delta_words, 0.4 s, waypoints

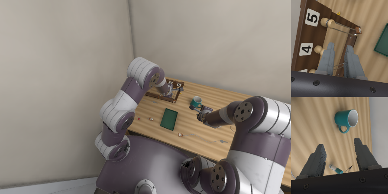R 392 612 338, 31 72 63, 32 -70 64, 57. L 204 590 498, 45 73 52, -15 63 -76, 23. Camera 1630, 0 80 60, 100 0 0

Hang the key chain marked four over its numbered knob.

R down 1 away 2 tipaway 0 L left 77 down 63 away 33 tipaway 8 cw 7 tipleft 13 open 12
